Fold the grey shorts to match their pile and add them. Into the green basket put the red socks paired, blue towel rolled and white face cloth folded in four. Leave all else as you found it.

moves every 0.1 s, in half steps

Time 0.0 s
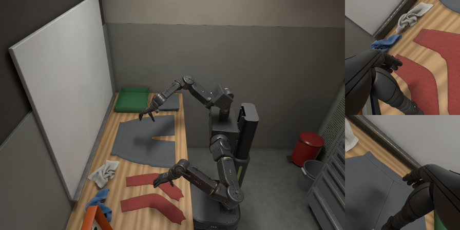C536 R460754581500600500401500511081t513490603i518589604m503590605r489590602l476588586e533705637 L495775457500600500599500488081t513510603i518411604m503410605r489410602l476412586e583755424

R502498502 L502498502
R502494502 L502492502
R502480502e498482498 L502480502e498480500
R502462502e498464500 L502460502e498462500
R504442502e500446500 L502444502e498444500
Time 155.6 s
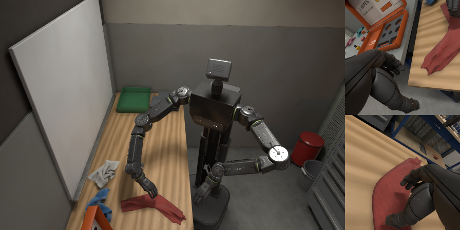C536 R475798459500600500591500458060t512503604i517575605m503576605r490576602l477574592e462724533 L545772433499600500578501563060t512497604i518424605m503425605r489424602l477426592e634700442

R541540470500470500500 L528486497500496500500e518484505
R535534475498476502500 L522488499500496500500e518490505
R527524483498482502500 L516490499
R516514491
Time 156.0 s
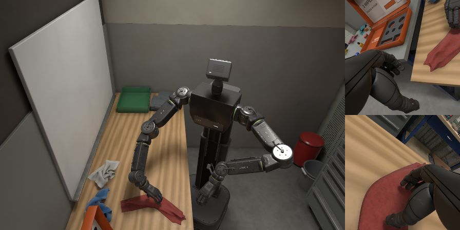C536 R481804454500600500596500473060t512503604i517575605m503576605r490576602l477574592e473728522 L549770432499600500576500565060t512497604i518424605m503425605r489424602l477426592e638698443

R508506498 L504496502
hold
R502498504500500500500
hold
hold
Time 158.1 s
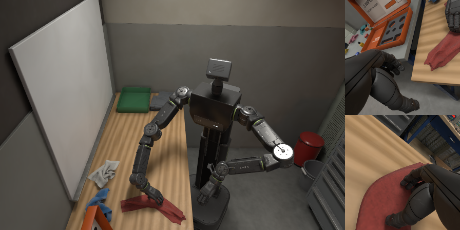C536 R482807454500600500597500475060t512503604i517575605m503576605r490576602l477574592e476729520 L549769432499600500576500565060t512497604i518424605m503425605r489424602l477426592e638698443

R500502502
R502504502
hold
R502502504
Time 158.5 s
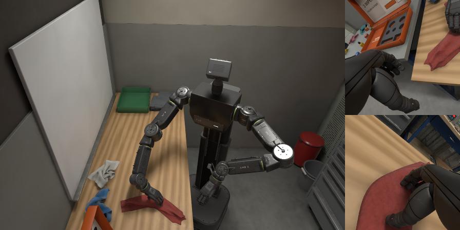C536 R482808454500600500597500475060t512503604i517575605m503576605r490576602l477574592e477730519 L549769432499600500576500565060t512497604i518424605m503425605r489424602l477426592e638698443

hold
R502502504
hold
Rm500500501
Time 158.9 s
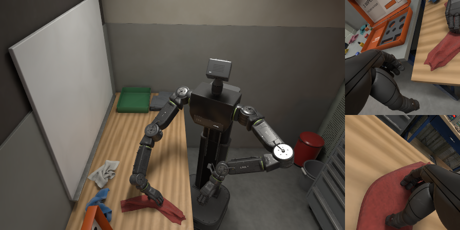C536 R482808454500600500597500475060t512503604i517575605m503576605r490576602l477574592e478730519 L549769432499600500576500565060t512497604i518424605m503425605r489424602l477426592e638698443

R500502504
hold
hold
hold
hold
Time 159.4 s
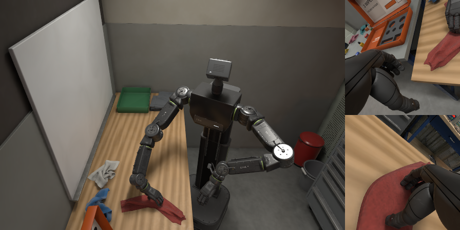C536 R481808454500600500597500475060t513503604i517575605m504576605r490576602l477574592e478730519 L549769432499600500576500565060t512497604i518424605m503425605r489424602l477426592e638698443

Rt500506500i500494500m500495500r500495500l500496500
Rl500496500
Rt500506500i500494500m500495500r500495500l499498499
Rt500505500i500495500m500495500r500495500
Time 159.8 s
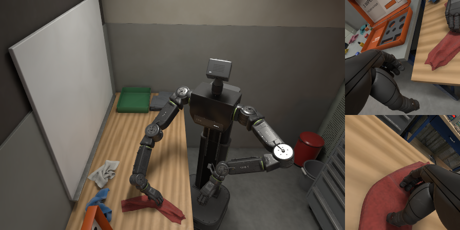C536 R482808453500600500597500475051t513507604i517570605m504571605r490570602l477569593e478730519 L549769432499600500576500565060t512497604i518424605m503425605r489424602l477426592e638698443

Rt500505500i500494500m500495500r500495500
R500504506t500505500m500495500r500495500l500497499
Rt500505500i500495500m500495500r500495500l500494500
R502502506t500505500i500495500m500495500r500495500l500494500
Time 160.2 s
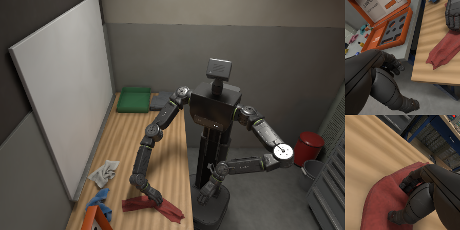C536 R482808453500600500597500475043t512510604i517565605m504566605r490564602l477566591e478730519 L549769432499600500576500565060t512497604i518424605m503425605r489424602l477426592e638698443

Rt500505500i500495500r500495500l500494500
Rt500505500i500495500m500496500r500495500l500494500
R500504504t501505500i500495500m500496500r500495500l500494500
Rt501505500m500496500r500495500l500495500
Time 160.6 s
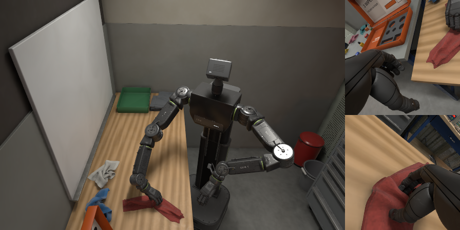C536 R482808453500600500597500475034t512514604i517560605m504561605r490558602l477558591e478730519 L549769432499600500576500565060t512497604i518424605m503425605r489424602l477426592e638698443

Rt501505500i500495500m500496500r500495500l500495500
R500502506t500505500i500495500m500496500r500495500l500495500
Rt500505500i500495500m500496501r500495500l500495500
Rt500506500i500495500m500496501r500495500l500495500
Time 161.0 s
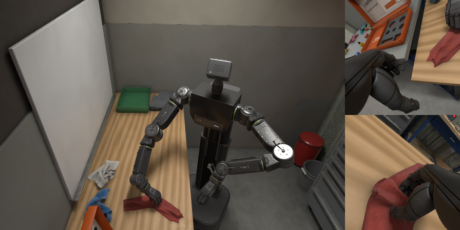C536 R482808453500600500597500475026t512517605i517556605m504556605r490552602l477552591e478730519 L549769432499600500576500565060t512497604i518424605m503425605r489424602l477426592e638698443

Rt500506500i500495500m500496500r500495500l500496500
Rt500506500i500495500m500495500r500495500l500495500
Rt501507500i500494500m500495500r500494500l500495500
Rt501507500i500494500m500495500r500494500l500495500
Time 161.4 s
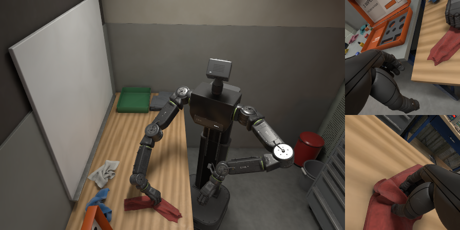C536 R482808454500600500597500475015t512523605i517550606m504551605r490545603l476546592e478730519 L549769432499600500576500565060t512497604i518424605m503425605r489424602l477426592e638698443

Rt501507500i500494500m500495500r500494500l500495500
Rt500508499i500493499m500495500r500494499l500495500
Rt500509499i500492499m500495500r500495499l501496500
Rt500504499i500493499m500495500
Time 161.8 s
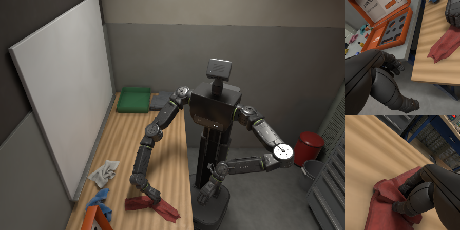C536 R482808454500600500597500475008t512525606i518546606m504545606r489540603l477541592e478730519 L549769432499600500576500565060t512497604i518424605m503425605r489424602l477426592e638698443

Ri500497499m500495500
Rm500494500
R498502504t501506499i500498499
Rt502520494i499490496m500496497
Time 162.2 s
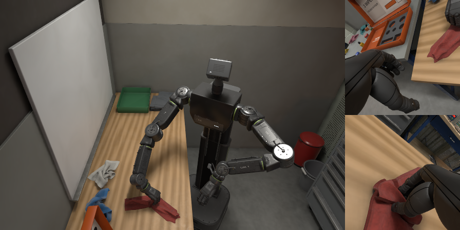C536 R482808453500600500597500475007t512524606i518544606m503542606r489539602l477540592e478730519 L550769432499600500576500565060t512497604i518424605m503425605r489424602l477426592e638698443

Rt504535485i498482492m501493494
Rt506544475i497476488m501489493
hold
R502504506i497476487m500488493
Rt506542475i497475487m501487493
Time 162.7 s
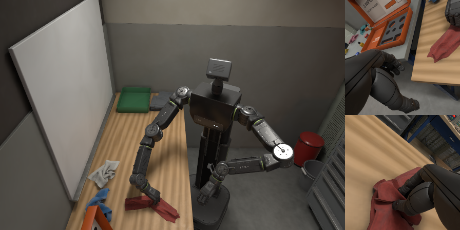C536 R482808453500600500597500475004t512527605i518543606m503543606r489540603l477540592e478730519 L549769432499600500576500565060t512497604i518424605m503425605r489424602l477426592e638698443

R502502506m501486493
Rt507543475
Ri497476486
R500504504
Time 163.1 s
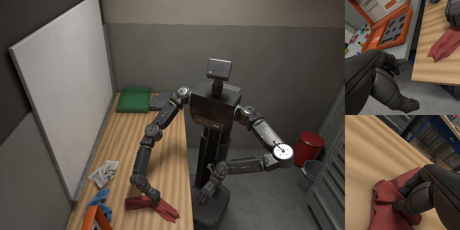C536 R482808453500600500597500475003t512527605i518543606m503543606r489540603l477540592e478730519 L549769432499600500576500565060t512497604i518424605m503425605r489424602l477426592e638698443

Rm501486492
hold
R500502506
L498500502
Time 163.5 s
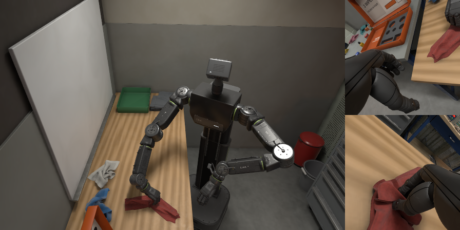C536 R482808453500600500597500475003t512527605i518543606m504543606r489540603l477540592e478730519 L549769432499600500576500565060t512497604i518424605m503425605r489424602l477426592e638698443

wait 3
R502504506
hold
hold
R500502506
hold
hold
L500498502
R500504506
hold
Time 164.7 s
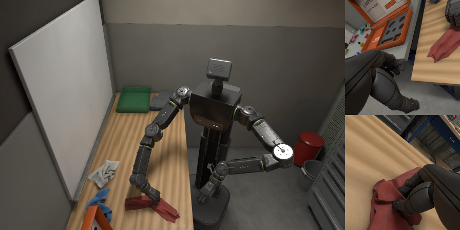C536 R482808453500600500597500475003t512527605i518543606m504543606r489540603l477540592e478730519 L549769432499600500576500565060t512497604i518424605m503425605r489424602l477426592e638698443

hold
hold
R500492504
R500486504
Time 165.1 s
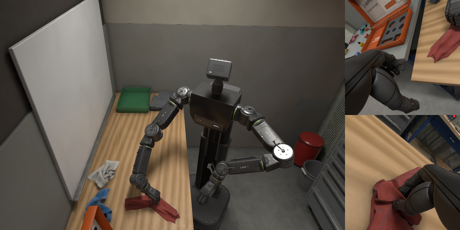C536 R482808453500600500597500475003t513527605i518543606m504543606r489540603l477540592e478730519 L549769432499600500576500565060t512497604i518424605m503425605r489424602l477426592e638698443

R500474504
R502464502
R502456502
R502454502
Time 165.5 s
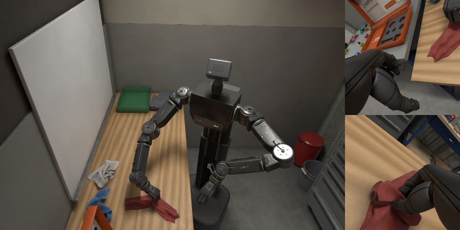C536 R481802453500600500597500475003t513527605i518543606m504543606r489540603l477540592e473728522 L549769432499600500576500565060t512497604i518424605m503425605r489424602l477426592e638698443

R500456502
R500460502
R500468502
R500476502
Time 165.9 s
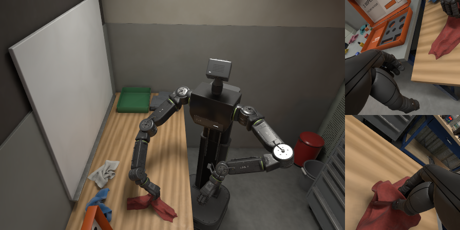C536 R481796453500600500597500475003t513527605i518543606m504543607r489540603l477540592e469725524 L549769432499600500576500565060t512497604i518424605m503425605r489424602l477426592e638698443

hold
hold
R502496502
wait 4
R500482502
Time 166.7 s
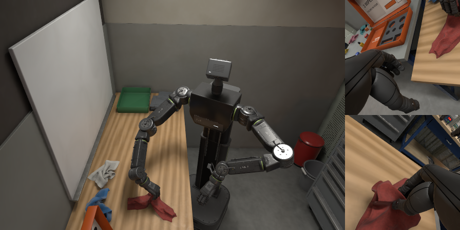C536 R481795453500600500597500475003t513527605i518543606m504543607r489540603l477540592e469724524 L549769432499600500576500565060t512497604i518424605m503425605r489424602l477426592e638698443

R502464502500502500500
R500440500500506500500e476468511
R502426502500508500500e469460515
R500418500500508500500e471458515
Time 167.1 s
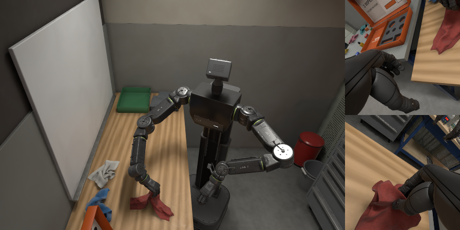C536 R481787453500600500596500472003t512527605i518543606m504543607r489540603l477540592e465720526 L549769432499600500576500565060t512497604i518424605m503425605r489424602l477426592e638698443

R502420502500506500500e473458515
R500422502500508500500
R500426502500508500500
R502430502500514500500
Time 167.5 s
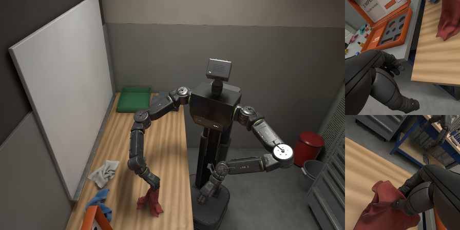C536 R481774452500600500595500468003t512527605i518543606m504543607r489540603l477540592e460713529 L549769432499600500576500565060t512497604i518424605m503425605r489424602l477426592e638698443

R500436504500520500500
R500438506500528498500
R498440506500534498500
R498442508500536498500
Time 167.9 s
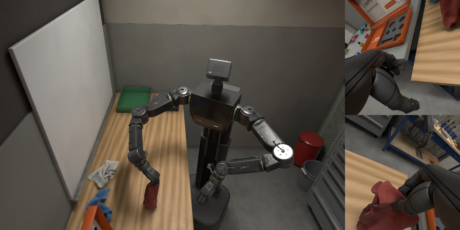C536 R481763453500600500589500455003t512527605i518543606m504544607r489540603l477540592e456708534 L549769432499600500576500565060t512497604i518424605m503425605r489424602l477426592e638698443

R498444510500536500500
R496446512500536500500
R496450512500536500500e483464529
R494454512500538500500
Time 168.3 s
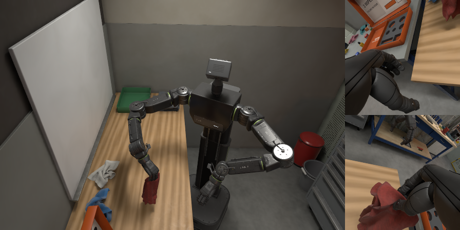C536 R480754454500600500578500437003t511528605i518542605m504544607r489540603l477540592e452703540 L549769432499600500576500565060t512497604i518424605m503425605r489424602l477426592e638698443

R494458512500538500500
R494464512500538500500
R494468512500536500500
R494472512500536500500
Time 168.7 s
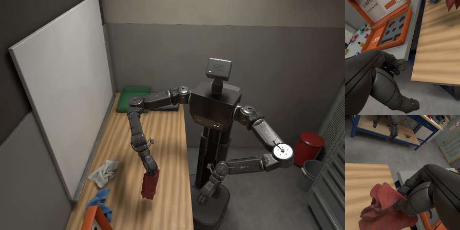C536 R479748456500600500562500421003t510528605i518542605m504544607r489540603l477540592e450697546 L549769432499600500576500565060t512497604i518424605m503425605r489424602l477426592e638698443

R494474512500536500500
R492476512500536500500t509543475
R492478512500536500500i497477487
R492478512500536500500
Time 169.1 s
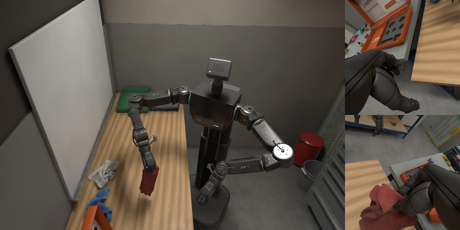C536 R478744457500600500544500410002t509528605i518541605m504545607r489540603l477540592e448694550 L549769432499600500576500565060t512497604i518424605m503425605r489424602l477426592e638698443

R492478512500538500500
R490480512500538500500e497480516
R488480512500538500500e498482512
R488482512500536500500e497480514
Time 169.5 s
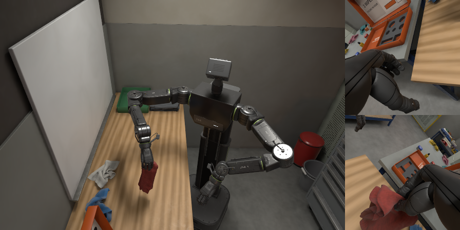C536 R476741459500600500523500403002t508528605i518540605m504545607r489540603l477540592e447691553 L549769432499600500576500565060t512497604i518424605m503425605r489424602l477426592e638698443

R488482512500536500500e498488512
R486482511500536502500e498488512
R488484512500536502500
R486484511500538500500
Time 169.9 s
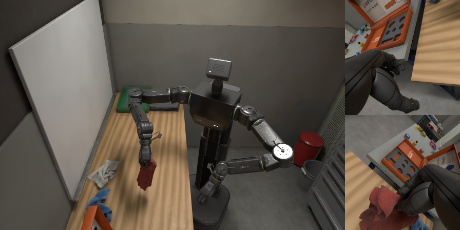C536 R473738461500600500502500400002t507528605i518540605m504545607r489540603l477540592e447689555 L549769432499600500576500565060t512497604i518424605m503425605r489424602l477426592e638698443

R486486511500538500500
R483486513500538500500
R483488513500536500500
R481488513500536500500
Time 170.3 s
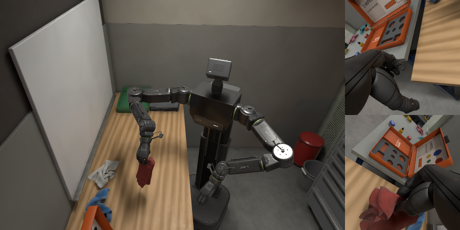C536 R470736463500600500480500402001t507528605i518540605m504545607r489540603l477540592e447688556 L549769432499600500576500565060t512497604i518424605m503425605r489424602l477426592e638698443

R481490513500536500500
R481492513500536502500
R481494513500536502500
R483494513500534500500
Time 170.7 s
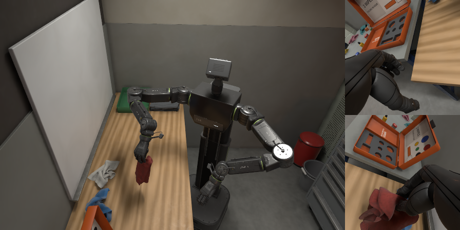C536 R467734464500600500460500408001t506528604i518539605m504545607r489540603l477540592e447688557 L549769432499600500576500565060t512497604i518424605m503425605r489424602l477426592e638698443

R484496511500532500500t512542475e502490494
R486496509502526500500
R490498508502520502500
hold
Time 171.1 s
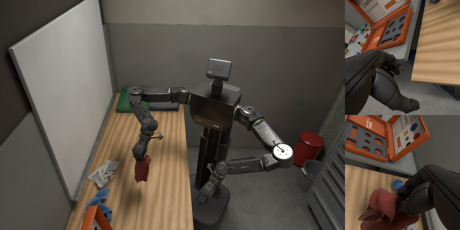C536 R464734466500600500445500416001t505529604i517539604m504545607r489541603l477540592e447687556 L549769432499600500576500565060t512497604i518424605m503425605r489424602l477426592e638698443

R498498504500506500500
hold
hold
hold
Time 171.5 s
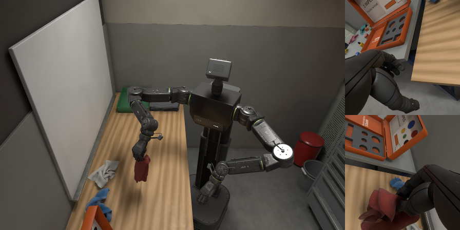C536 R464734466500600500443500418001t505529604i517539604m504545607r489541603l477540592e447687556 L549769432499600500576500565060t512497604i518424605m503425605r489424602l477426592e638698443

hold
hold
hold
R502500502
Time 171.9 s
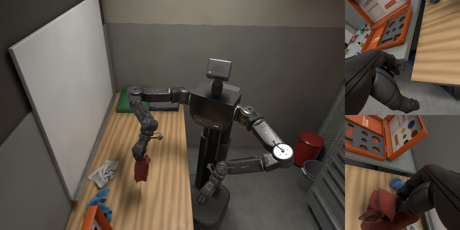C536 R464734466500600500443500418001t505529604i517539604m504545607r489541603l477540592e447687556 L549769432499600500576500565060t512497604i518424605m503425605r489424602l477426592e638698443

hold
hold
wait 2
B500499499
B500497493
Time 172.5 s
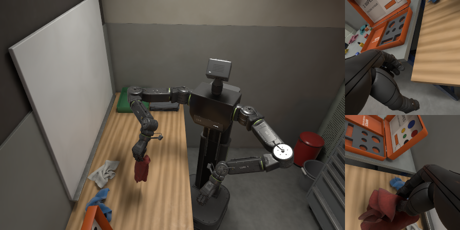C536 R464734466500600500443500418001t505529604i517539604m504545607r489541603l477540592e447687556 L549769432499600500576500565060t512497604i518424605m503425605r489424602l477426592e638698443

B499492483
B498487472
B497482462
B496479452
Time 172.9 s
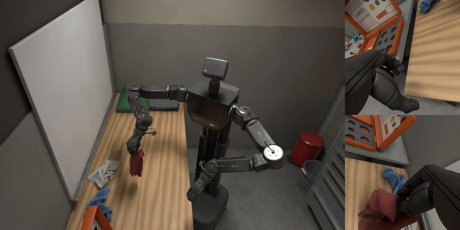C536 R452734480500600500436500423000t504529604i517538604m504545607r489541603l477540592e444687569 L534769439499600501582500558060t512497604i518424605m503425605r489424602l477426592e626698442

B496475443
B495471436
R502498502 B494468430
B493466424
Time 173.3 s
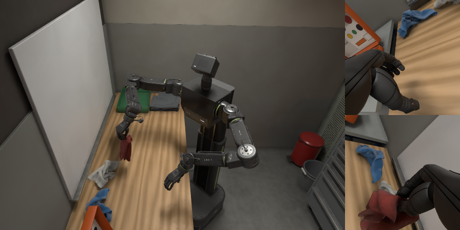C536 R430734513500600500423500436000t504529604i517538604m504545607r489541603l477540592e439687600 L503769457499600501591500541060t512497604i518424605m503425605r489424602l477426592e596698443

B493464420
B493462417
B493462416
B493462416
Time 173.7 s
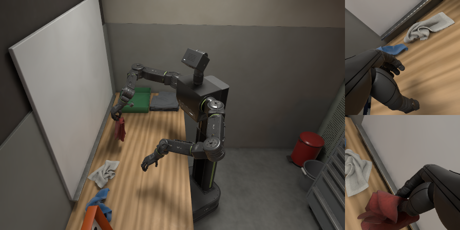C536 R412734561500600500410500457000t503529604i517538604m504545607r489541603l477540592e442687642 L469769489500600501598500519060t512497604i518424605m503425605r489424602l477426592e557698452

B493463417
B493464420
B493466424
Rr502492496 B494468430
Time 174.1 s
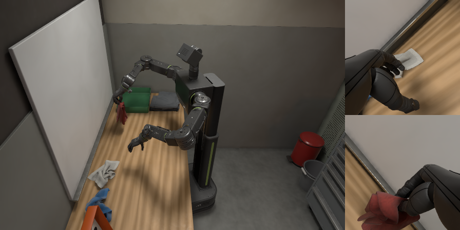C536 R407734609500600500402500478000t503530604i517537604m504545607r489541603l477540592e454687682 L446769526500600501600500496060t512497604i518424605m503425605r489424602l477426592e523698470

B495471436
B495475444
B496479452
B497483461
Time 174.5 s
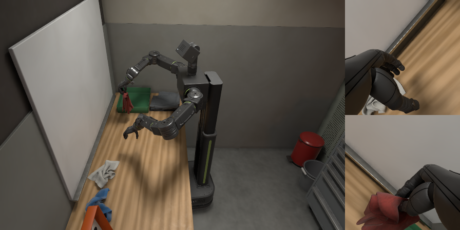C536 R409734642500600500400500494000t503530604i517537604m504545607r488540603l477540592e468687708 L435769554500600501598500480060t512497604i518424605m503425605r489424602l477426592e501698488

B498487471
B499491482
hold
hold
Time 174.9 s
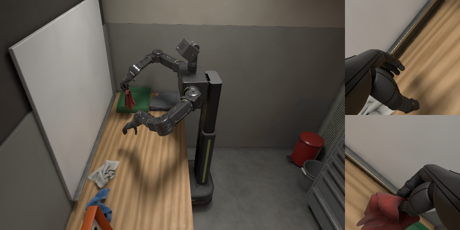C536 R411734651500600500400500498000t503530603i517537604m504545607r488540603l477540592e474687717 L433769562500600500597500476060t512497604i518424605m503425605r489424602l477426592e493698495

hold
hold
hold
hold
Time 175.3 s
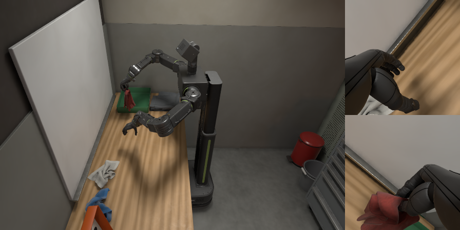C536 R411734650500600500400500498000t503530603i517537604m504545607r488540603l477540592e474687716 L433769561500600501597500476060t512497604i518424605m503425605r489424602l477426592e494698495

hold
hold
hold
hold
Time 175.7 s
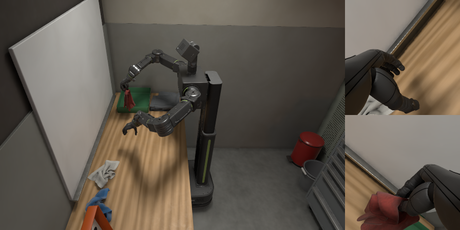C536 R411734650500600500400500498000t503530603i517537604m504545607r488540603l477540592e474687716 L433769561500600501597500476060t512497604i518424605m503425605r489424602l477426592e494698495

hold
hold
hold
hold
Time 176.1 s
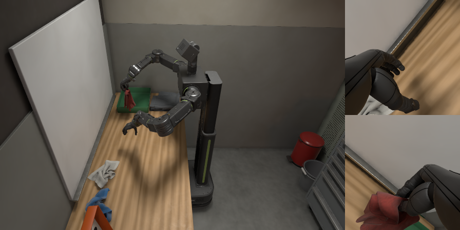C536 R411734650500600500400500498000t503530603i517537604m504545607r488540603l477540592e474687716 L433769561500600501597500476060t512497604i518424605m503425605r489424602l477426592e494698495

hold
hold
hold
hold
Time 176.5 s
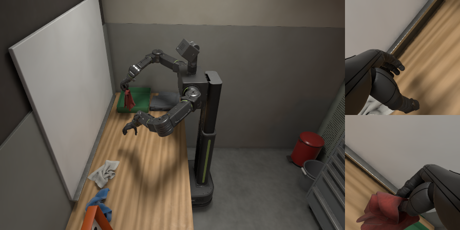C536 R411734650500600500400500498000t503530603i517537604m504545607r488540603l477540592e474687716 L433769561500600501597500476060t512497604i518424605m503425605r489424602l477426592e494698495

hold
hold
hold
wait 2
R499498514
